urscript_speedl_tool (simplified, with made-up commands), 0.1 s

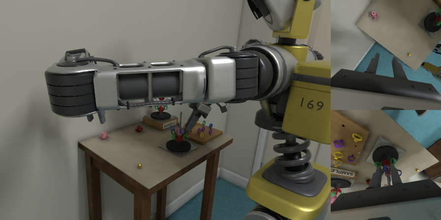R 112 359 879, -42 91 -2, 6 0 -100, 24. L -216 281 726, 10 94 33, 95 0 -30, 36. Base. Camera 454, 2 31 95, 100 -5 0

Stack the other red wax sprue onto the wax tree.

right: speedl(in_tool([0.001, 0.001, -0.064, 0.00, 0.00, 0.00]), a=5)
right: rq_move(200)
left: speedl(in_tool([0.065, 0.004, 0.045, 0.00, 0.00, 0.00]), a=5)
left: rq_move(162)
set_base([0.000, 0.000, 0.00])
